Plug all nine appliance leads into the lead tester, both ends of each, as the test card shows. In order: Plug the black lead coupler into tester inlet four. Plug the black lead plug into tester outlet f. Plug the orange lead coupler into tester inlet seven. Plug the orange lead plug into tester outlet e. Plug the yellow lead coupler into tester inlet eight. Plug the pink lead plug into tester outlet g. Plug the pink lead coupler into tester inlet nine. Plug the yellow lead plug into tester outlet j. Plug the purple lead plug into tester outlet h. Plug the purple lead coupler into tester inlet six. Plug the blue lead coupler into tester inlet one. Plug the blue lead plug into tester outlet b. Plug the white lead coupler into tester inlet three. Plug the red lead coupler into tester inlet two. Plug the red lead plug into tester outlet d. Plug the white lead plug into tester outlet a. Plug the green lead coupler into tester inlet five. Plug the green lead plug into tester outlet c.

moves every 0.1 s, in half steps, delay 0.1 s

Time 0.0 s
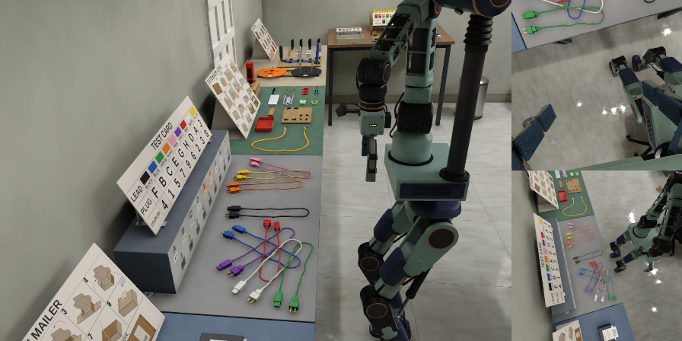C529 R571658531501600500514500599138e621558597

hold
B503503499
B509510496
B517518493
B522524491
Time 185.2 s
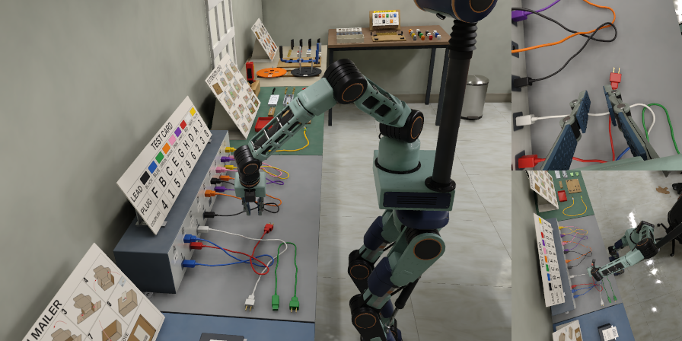C529 R488714571505591542599501486027e553595538

R548544529500544500500
R525546514500520500500
R513530506
hold
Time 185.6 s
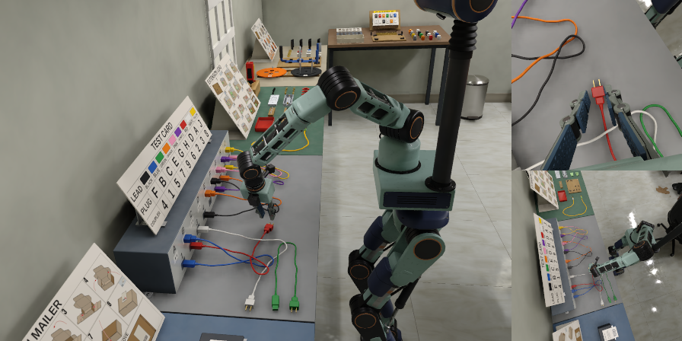C529 R497724576517591539591501459027e549599538

hold
hold
hold
hold
R496526501500506500508
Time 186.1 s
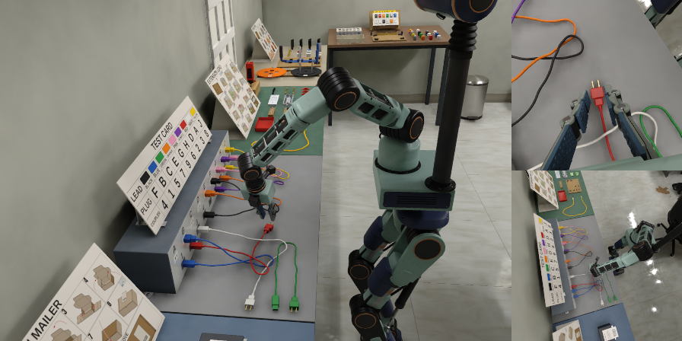C529 R497724576516591539592501460027e549600538

R494552502499510498500
R496558506499506498500
R500548504498504501500
R503528501
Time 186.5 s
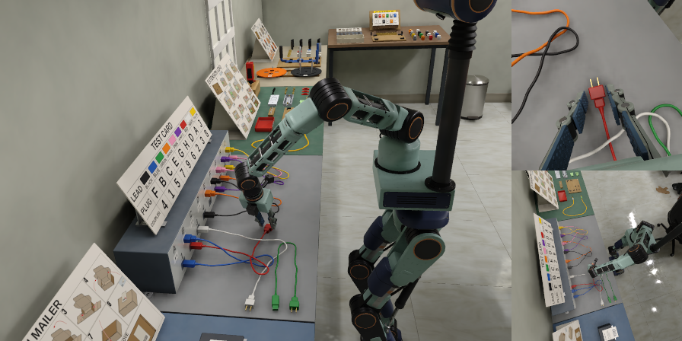C529 R497734577520590538589500455035e544607538

hold
R500500500
hold
hold
hold
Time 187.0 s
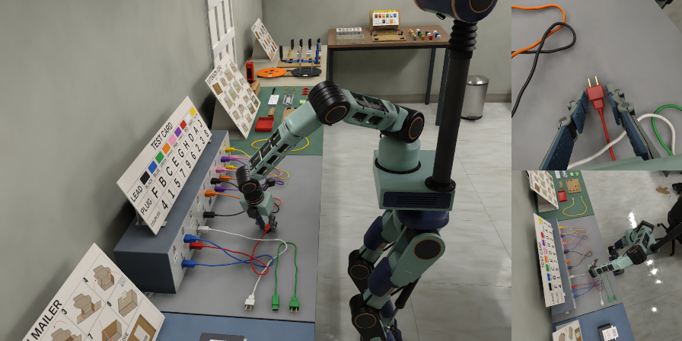C529 R497736577519591537589500454035e543609538

R500500500500500500465
hold
hold
hold
hold
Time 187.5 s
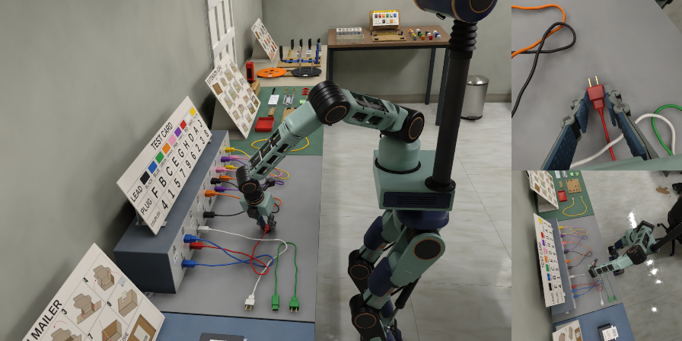C529 R497736577519591537589500454026e543609538

hold
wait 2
R490474508500496500500
R478450515500488500500
R464452518500466500500
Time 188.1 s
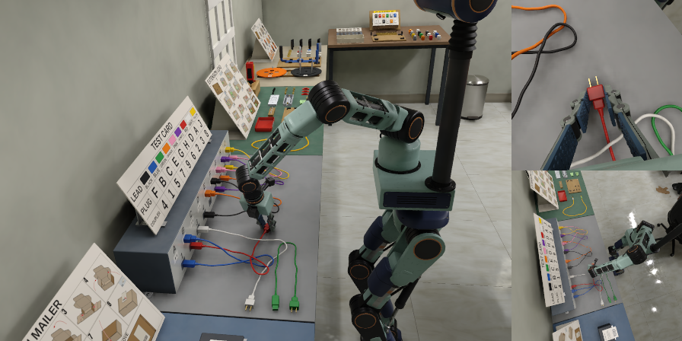C529 R496734578519591538590500456026e543607539

R455468517502442499500
R452478514502432499500
R453482512501430502500
R452482508501430502500
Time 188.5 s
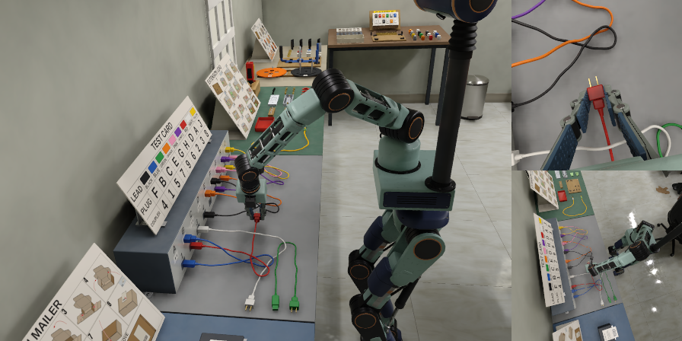C529 R487726581504591542600499492026e546601541

R455482505500430500500
R455480500500430500500
R456476498500430500500
R457474495500430500500
